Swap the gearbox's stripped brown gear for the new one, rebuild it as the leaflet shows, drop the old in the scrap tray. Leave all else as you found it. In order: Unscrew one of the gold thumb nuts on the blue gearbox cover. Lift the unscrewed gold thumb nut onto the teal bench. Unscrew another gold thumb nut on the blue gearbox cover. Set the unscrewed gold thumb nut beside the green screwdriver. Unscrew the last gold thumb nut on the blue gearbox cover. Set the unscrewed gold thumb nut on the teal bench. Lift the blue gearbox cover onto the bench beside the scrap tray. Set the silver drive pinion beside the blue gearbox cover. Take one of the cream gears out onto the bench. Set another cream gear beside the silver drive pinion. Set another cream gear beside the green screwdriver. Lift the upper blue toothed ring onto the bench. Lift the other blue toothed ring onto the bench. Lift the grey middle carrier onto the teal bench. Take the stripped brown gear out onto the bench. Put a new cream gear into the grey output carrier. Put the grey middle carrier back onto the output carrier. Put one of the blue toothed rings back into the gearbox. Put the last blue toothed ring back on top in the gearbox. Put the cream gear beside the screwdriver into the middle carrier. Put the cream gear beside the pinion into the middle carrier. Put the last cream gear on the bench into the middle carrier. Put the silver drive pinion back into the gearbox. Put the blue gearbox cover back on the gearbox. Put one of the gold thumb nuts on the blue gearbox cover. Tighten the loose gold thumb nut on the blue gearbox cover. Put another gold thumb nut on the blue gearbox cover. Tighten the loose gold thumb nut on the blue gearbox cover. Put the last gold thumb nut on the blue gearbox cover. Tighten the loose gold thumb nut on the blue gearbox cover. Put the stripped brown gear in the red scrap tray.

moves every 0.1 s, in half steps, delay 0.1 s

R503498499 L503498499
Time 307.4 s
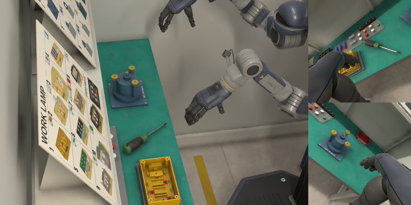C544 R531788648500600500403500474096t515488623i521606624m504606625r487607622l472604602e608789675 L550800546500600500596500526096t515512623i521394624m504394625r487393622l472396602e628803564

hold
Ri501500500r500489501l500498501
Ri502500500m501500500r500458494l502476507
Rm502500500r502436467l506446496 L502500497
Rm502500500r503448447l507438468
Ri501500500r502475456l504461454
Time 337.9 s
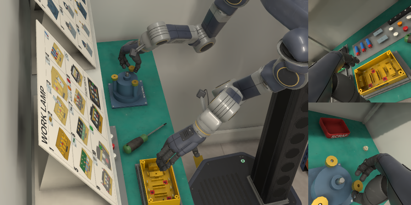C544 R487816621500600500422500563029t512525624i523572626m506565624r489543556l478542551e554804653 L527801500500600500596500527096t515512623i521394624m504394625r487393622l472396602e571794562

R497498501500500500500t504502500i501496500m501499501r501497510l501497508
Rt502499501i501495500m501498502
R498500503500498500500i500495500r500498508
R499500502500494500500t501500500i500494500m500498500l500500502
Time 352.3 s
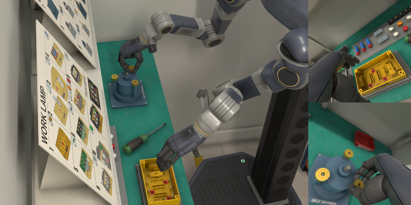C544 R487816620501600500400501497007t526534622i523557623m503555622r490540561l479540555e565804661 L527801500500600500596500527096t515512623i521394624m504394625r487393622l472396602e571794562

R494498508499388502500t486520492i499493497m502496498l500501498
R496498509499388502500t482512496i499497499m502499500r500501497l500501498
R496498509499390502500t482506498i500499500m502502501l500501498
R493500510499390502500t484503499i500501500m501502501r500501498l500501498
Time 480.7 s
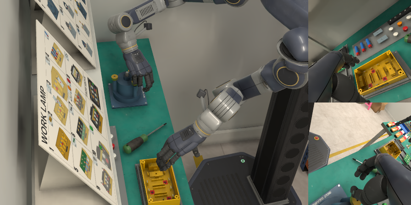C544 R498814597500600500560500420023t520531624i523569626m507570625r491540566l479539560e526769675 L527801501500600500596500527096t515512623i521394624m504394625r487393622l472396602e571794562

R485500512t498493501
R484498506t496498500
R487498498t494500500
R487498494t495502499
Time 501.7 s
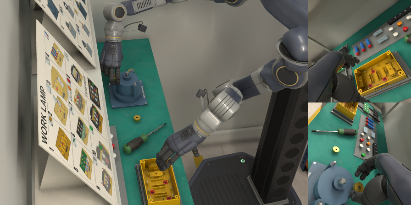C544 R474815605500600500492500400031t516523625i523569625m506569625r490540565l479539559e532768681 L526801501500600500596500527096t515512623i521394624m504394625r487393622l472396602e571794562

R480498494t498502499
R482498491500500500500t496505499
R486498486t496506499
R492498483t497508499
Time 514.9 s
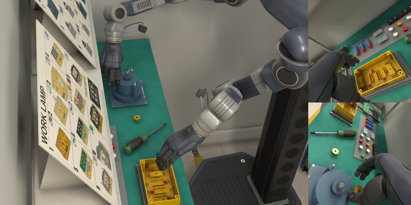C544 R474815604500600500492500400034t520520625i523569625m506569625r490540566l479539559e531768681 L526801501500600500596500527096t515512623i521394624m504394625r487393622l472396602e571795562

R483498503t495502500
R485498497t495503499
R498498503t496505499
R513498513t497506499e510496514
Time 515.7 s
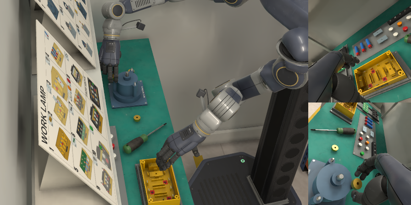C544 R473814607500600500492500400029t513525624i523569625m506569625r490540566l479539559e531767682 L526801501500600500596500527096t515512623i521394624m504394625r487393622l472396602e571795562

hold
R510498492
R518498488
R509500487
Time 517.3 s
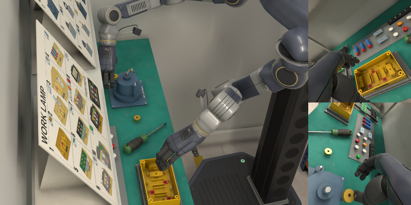C544 R470814599500600500492500400026t510529624i523569625m506569625r490540566l479539559e526767677 L526801501500600500596500527096t515512623i521394624m504394625r487393622l472396602e571795562

R526500501t508499500e509498511
R523502508t507495501
R517502514t505492502
R511500517t502491502
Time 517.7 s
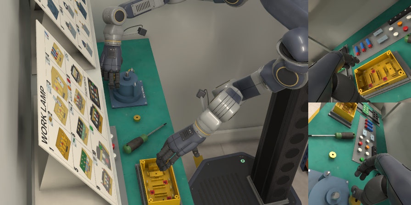C544 R474814599500600500492500400022t518532623i523569625m506569625r490540566l479539559e528767679 L527801500500600500596500527096t515512623i521394624m504394625r487393622l472396602e571794562

R505500518t500490502
R499500519t498490502
R493500517t495490502
R487500513t494494501
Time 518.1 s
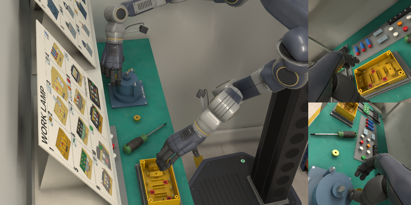C544 R475814603500600500492500400031t521524625i523569625m506569625r490540566l479539559e531768681 L526801500500600500596500527096t515512623i521394624m504394625r487393622l472396602e571794562

R484498509t494497500
R483498503t494500499
R486498496t496502499
R487498491t498504499
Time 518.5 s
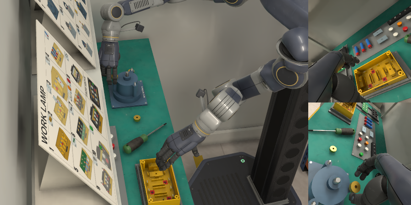C544 R471815605500600500491500400036t514518625i523569625m506569625r490540566l479539559e530768680 L526801501500600500596500527096t515512623i521394624m504394625r487393622l472396602e571794562

R489498488t499505500
R493498486t500505500
R498496482t501506500
R505498482
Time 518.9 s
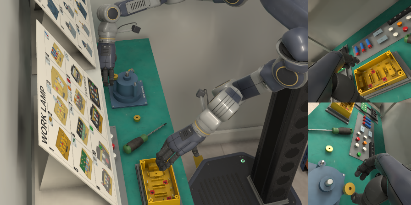C544 R468815602500600500492500400032t512522625i523569625m506569625r490540566l479539559e527767677 L526801501500600500596500527096t515512623i521394624m504394625r487393622l472396602e571794562

R512498482t503504499
R519498486t505505499
R522498488e504498505
R526498493t509504500e506498509
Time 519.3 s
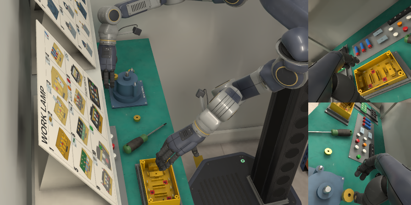C544 R470814599499600500492500400029t508525624i523569625m506569625r490540566l479539559e526767677 L526801501500600500596500527096t515512623i521394624m504394625r487393622l472396602e571794562

R529500500t511502501
R527502506t512497501
R522502514t509493502
R512502518t505491502
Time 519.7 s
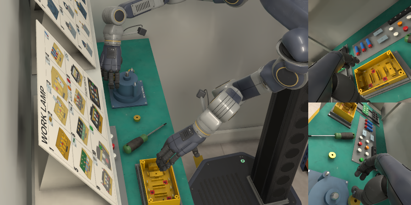C544 R474814599500600500492500400022t518532623i523569625m506569625r490540566l479539559e528767679 L527801500500600500596500527096t515512623i521394624m504394625r487393622l472396602e571795562

R505500518t501492501
R498500518t498493501
R493498514t497496500
R491498511t495500500
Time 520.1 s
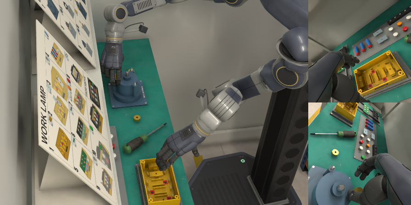C544 R475814603500600500492500400032t521522625i523569625m506569625r490540566l479539559e531768681 L526801501500600500596500527096t515512623i521394624m504394625r487393622l472396602e571794562

R486498507t493501500
R483498503t493503500
R483498496t494504499
R485498490t494506499
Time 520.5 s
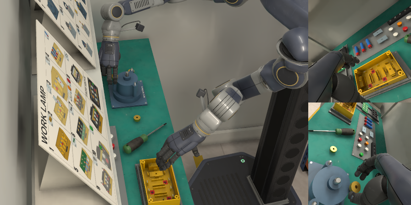C544 R471814605500600500491500400034t517520625i523569625m506569625r490540566l479539559e530768680 L526801501500600500596500527096t515512623i521394624m504394625r487393622l472396602e571794562

R487498487
R492498483t498507499
R499498480t500505499
R506498480t502504499e492494494
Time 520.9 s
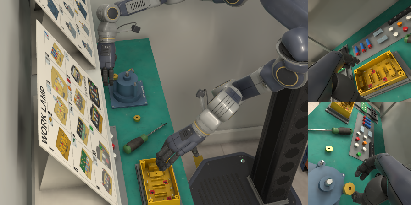C544 R468814602500600500492500400030t511524624i523569625m506569625r490540566l479539559e527767677 L526801501500600500596500527096t515512623i521394624m504394625r487393622l472396602e571794562

R512498482t503503500
R518498488t504501500
R520500492t505500501
R524500497t507499501
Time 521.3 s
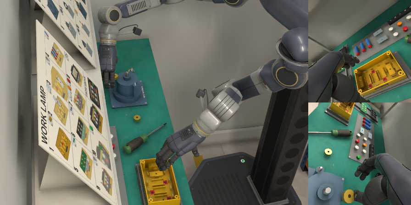C544 R470814599499600500492500400026t509528623i523569625m506569625r490540566l479539559e526766677 L526801501500600500596500527096t515512623i521394624m504394625r487393622l472396602e571795562

R526500501t508496501
R522500507t506493501
R517502514t504491501
R509502518t501491502
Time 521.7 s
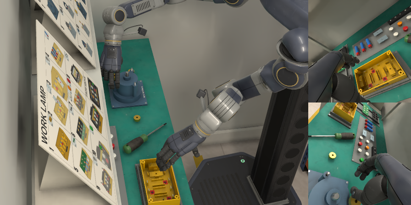C544 R475814599500600500492500400024t519530623i523569625m506569625r490540566l479539559e528768679 L527801500500600500596500527096t515512623i521394624m504394625r487393622l472396602e571795562

R504502519t498491502
R498500518t496494501
R494498516t496497500
R489498512t495500500
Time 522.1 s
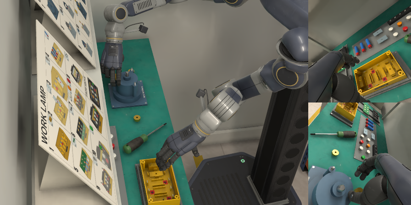C544 R475814603500600500492500400034t519520625i523569625m506569625r490540566l479539559e531768681 L526801501500600500596500527096t515512623i521394624m504394625r487393622l472396602e571795562

R486498507
R483498501t497503499
R485498497t498504499
R499498504t499505499e497494501
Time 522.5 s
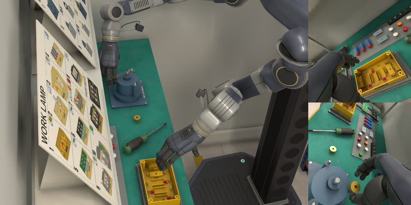C544 R471814605500600500492500400034t514520625i523569625m506569625r490540566l479539559e530768680 L526801501500600500596500527096t515512623i521394624m504394625r487393622l472396602e571795562

R514498514t500505499e510496514
R514498514t501505499
Rt501502500
Rt501500500
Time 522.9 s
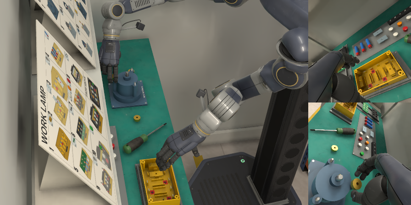C544 R472814607500600500492500400029t514525624i523569625m506569625r490540566l479539559e531767682 L526801501500600500596500527096t515512623i521394624m504394625r487393622l472396602e571795562

R503500499
hold
R512498493
R519498486
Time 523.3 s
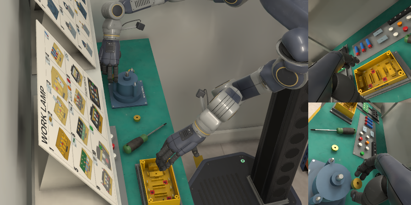C544 R472814607500600500492500400029t515525624i523569625m506569625r490540566l479539559e531767682 L526801501500600500596500527096t515512623i521394624m504394625r487393622l472396602e571795562

R507498486
R489498491
R481498492
R480498494
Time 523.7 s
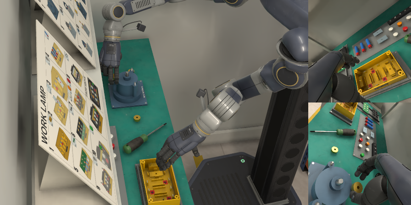C544 R473814605500600500492500400032t515522624i523569625m506569625r490540566l479539559e530768681 L526801501500600500596500527096t515512623i521394624m504394625r487393622l472396602e571795562

R485498490
R488498485t500505500
R495498482t501506500
R501498481t502506500
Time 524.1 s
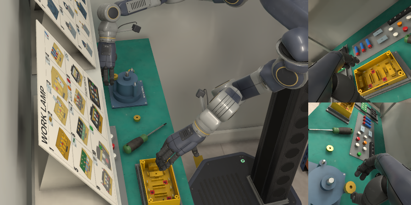C544 R469814603500600500492500400032t513522624i523569625m506569625r490540566l479539559e527767678 L526801501500600500596500527096t515512623i521394624m504394625r487393622l472396602e571795562

R507498483t503505500
R511498483t504503500
R519500486t505502500
R524500489t506500500e504498505
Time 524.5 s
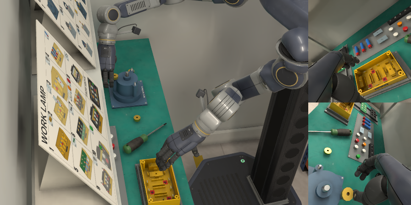C544 R469814600500600500492500400027t511528624i523569625m506569625r490540566l479539559e526767677 L526801501500600500596500527096t515512623i521394624m504394625r487393622l472396602e571795562

R526500498t508498500
R524500504t507494501
R521502509t505492502
R517502514t501491502
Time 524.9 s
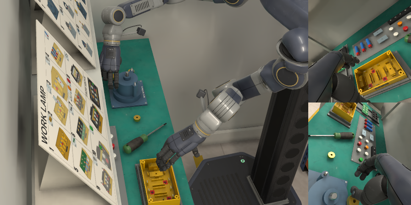C544 R474814599500600500492500400024t519530623i523569625m506569625r490540566l479539559e528767678 L527801500500600500596500527096t515512623i521394624m504394625r487393622l472396602e571794562

R516502520t499491501
R518500524t497493501
R509500525t496497500
R496498524t496502500
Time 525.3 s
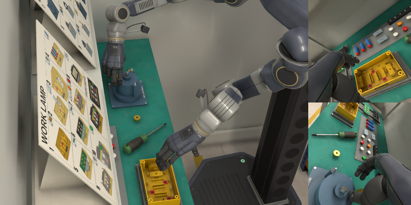C544 R477814603500600500491500400033t519521625i523569625m506569625r490540566l479539559e531768681 L526801501500600500596500527096t515512623i521394624m504394625r487393622l472396602e571794562

R483498518
R478498512500502500500
R485498504500520500500e499494504
R496498499500542500500e517498518
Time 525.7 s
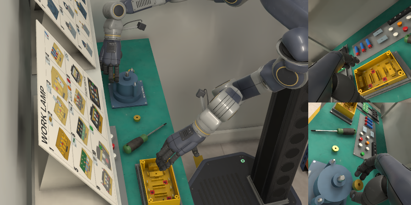C544 R473814607500600500489500401031t515524625i523569625m506569625r490540566l479539559e532768682 L526801501500600500596500527096t515512623i521394624m504394625r487393622l472396602e571794562

R502498501502554501500
R503498499502556501500
R502498497499538502500
R502498497
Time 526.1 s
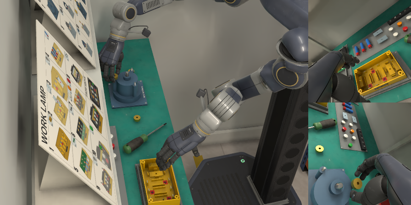C544 R472814607500600501456501410030t515524625i523569625m506569625r490540566l479539559e536768686 L526801501500600500596500527096t515512623i521394624m504394625r487393622l472396602e571795562

R503500499500504500500
hold
hold
R503498499500498500500t500504499i500498500m500498500
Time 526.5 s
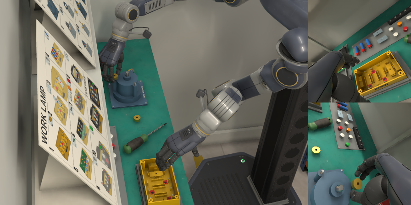C544 R472814607500600500450500414030t515524625i523569625m506569625r490540566l479539559e537769686 L526801501500600500596500527096t515512623i521394624m504394625r487393622l472396602e571795562

R501498498500494500500t500506499i500496500m500495500
R501498498500484500500t500506500
R503498499500468500500i500496500m500495500
R503498499500440500500t500499500i500501500m500500499
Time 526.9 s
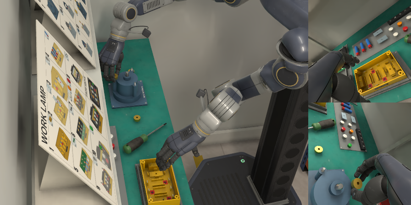C544 R472814607500600500458500409022t515528624i523566625m506565625r490540566l479539559e537769686 L526801501500600500596500527096t515512623i521394624m504394625r487393622l472396602e571795562

R501498498502418501500t501511497i499495499m500495498r500500499l500500499e449482464
R502496497500426500500t502525490i499489496m499489495r500500497l500500497
R502494497500448500500t504536483i498482494m499482492
R504494498500466500500i498484494r500500497l501501497
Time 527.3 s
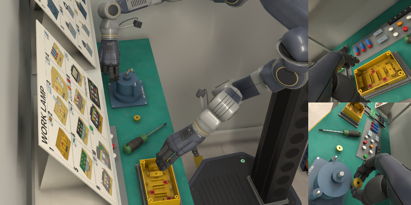C544 R472814607500600500508500400016t516531624i523563624m506563624r491540564l479539558e529766680 L526801501500600500596500527096t515512623i521394624m504394625r487393622l472396602e571795562

R504494498499476502500i497484494m499482492r500500497l501501498
R502496497500486500500t503531487i497485495m500484493l501501498
R502496497500496500500t502527488i498486495m500485493r499500497l500500498
Rt501524490i498488496m501489495l500500498
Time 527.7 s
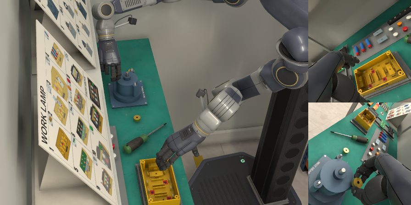C544 R472814607500600500523500403015t516532623i523563625m505561624r491540561l479540555e525765676 L526801501500600500596500527096t515512623i521394624m504394625r487393622l472396602e571795562

R504498498t500519493i498491497m500492497r500501497l500500498
Rt500513496i498494498m500494498l500501498
R504488498t500512496m500495498r500501498e494488501
R504476498t500510497i499495499l500501498
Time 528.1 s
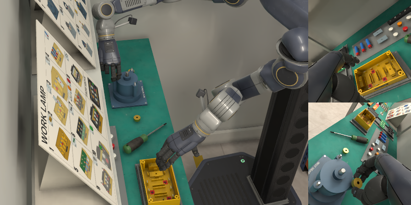C544 R472813607500600500523500403016t515531624i524562625m506562625r490541558l479541552e525765677 L526801501500600500596500527096t515512623i521394624m504394625r487393622l472396602e571795562

R503474499t500509498i499497499m501496498r499501499
R501480498502502501500t500507498
R502482494500510500500i499497499r500501499
R502484487500520500500r500501499
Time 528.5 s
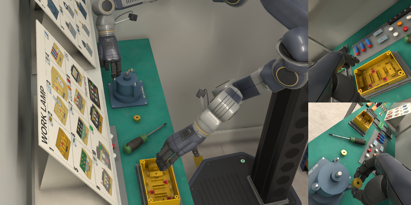C544 R472809607500600500521500402017t515531624i523563625m506563625r490542556l478542551e524762677 L526801501500600500596500527096t515512623i521394624m504394625r487393622l472396602e571795562

R500496478500528500500m500496499
R501510469500532500500t501507499
R502522465500534500500e506510502
R502528465502536501500
